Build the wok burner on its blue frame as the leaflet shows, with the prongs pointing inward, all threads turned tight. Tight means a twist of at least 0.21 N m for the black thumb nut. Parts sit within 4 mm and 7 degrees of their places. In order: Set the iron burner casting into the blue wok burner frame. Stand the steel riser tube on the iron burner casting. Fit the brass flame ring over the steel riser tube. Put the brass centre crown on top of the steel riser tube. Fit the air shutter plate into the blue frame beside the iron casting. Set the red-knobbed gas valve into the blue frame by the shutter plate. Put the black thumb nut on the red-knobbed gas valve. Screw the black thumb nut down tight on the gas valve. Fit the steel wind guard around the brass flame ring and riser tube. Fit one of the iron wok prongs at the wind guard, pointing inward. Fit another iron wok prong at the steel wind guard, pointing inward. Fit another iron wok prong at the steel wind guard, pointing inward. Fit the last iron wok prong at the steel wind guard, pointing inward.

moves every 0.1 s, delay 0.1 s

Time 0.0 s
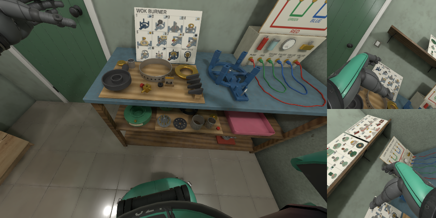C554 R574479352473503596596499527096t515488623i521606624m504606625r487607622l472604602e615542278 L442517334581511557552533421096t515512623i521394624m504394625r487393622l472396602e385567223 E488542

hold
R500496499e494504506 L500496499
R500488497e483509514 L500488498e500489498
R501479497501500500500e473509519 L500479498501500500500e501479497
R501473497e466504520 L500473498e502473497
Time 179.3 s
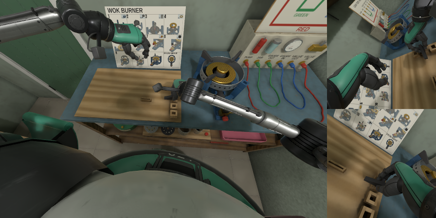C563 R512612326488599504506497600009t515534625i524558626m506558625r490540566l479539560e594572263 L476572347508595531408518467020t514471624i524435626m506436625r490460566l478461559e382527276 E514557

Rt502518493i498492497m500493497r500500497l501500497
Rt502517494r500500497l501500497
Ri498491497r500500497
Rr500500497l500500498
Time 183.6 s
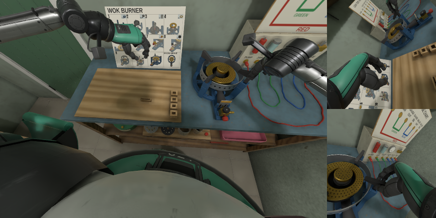C563 R591584334506597524574480564007t515536624i524558626m506558625r490543556l478542551e621553239 L476572347508595531408518467020t514471624i524435626m506436625r490460566l478461559e382527276 E514557

R498501498
R498501499499500501500
R501502500498500502500
hold
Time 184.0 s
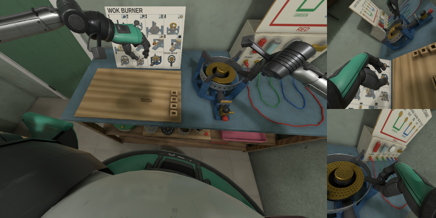C563 R590585334505597524575480564007t515536624i524558626m506558625r490543556l478542551e621554239 L476572347508595531408518467020t514471624i524435626m506436625r490460566l478461559e382527276 E514557

hold
R500499500
hold
R500500500499500501500
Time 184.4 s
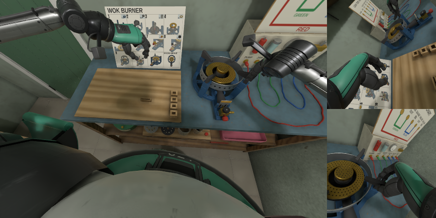C563 R591586334504597522575482564007t515536624i524558626m506558625r490543556l478542551e621554239 L476572347508595531408518467020t514471624i524435626m506436625r490460566l478461559e382527276 E514557

R503504502495500505500
R505508504492500509500
R504511504494500507500
R501511501
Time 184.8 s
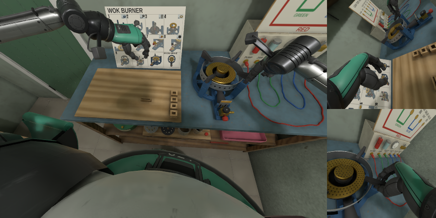C563 R591587335500598518575488565007t515536624i524558626m506558625r490543556l478542551e621554239 L476572347508595531408518467020t514471624i524435626m506436625r490460566l478461559e382527276 E514557

R499509500
R500505499500500500500t502512496i498493498m499494498
Rt501504499i499498499m500498499
Rt500499500i500501500m500501500
